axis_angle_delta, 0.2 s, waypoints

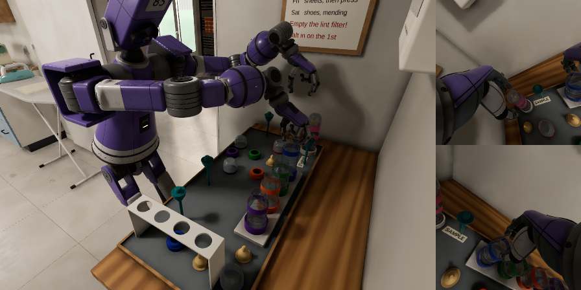R 572 184 1062, 0 -1 -100, 100 -1 0, 38, tips 15 20 124, 24 73 125, 6 73 125, -10 43 56. L 528 373 1174, 0 0 -100, -99 -17 0, 54, tips 15 -12 124, 24 -81 126, 6 -81 126, -10 -40 66. Base. Camera 733 -527 1477, -47 71 -53, 84 54 -2

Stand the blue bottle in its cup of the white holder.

right position: -0.2 0.0 -0.3; rotation: 0.00 -1.00 0.00 0.5; gripper: 2.3; thumb: 0.1 1.6 -0.3; index: -0.1 -0.9 -0.1; middle: 0.0 -0.8 -0.2; ring: 0.0 -0.1 0.0
left position: 0.0 0.0 0.0; thumb: 0.0 0.0 0.0; index: 0.0 0.0 0.0; middle: 0.0 0.0 0.0; ring: 0.0 0.0 0.0
base: 0.0 0.0 0.0
